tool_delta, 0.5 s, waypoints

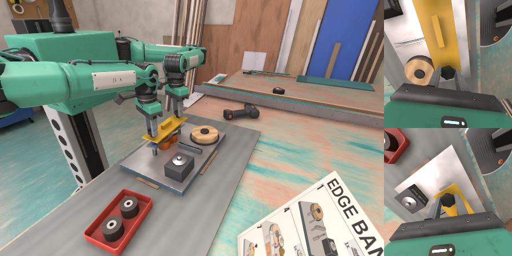R -152 366 596, 1 100 0, -63 0 78, 34. L -66 365 753, 0 100 0, -63 0 78, 34. Base. Camera 1317, 0 51 86, 100 1 0

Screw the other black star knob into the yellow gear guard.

R499503502500501636490 L497505502499501637491 B500500500
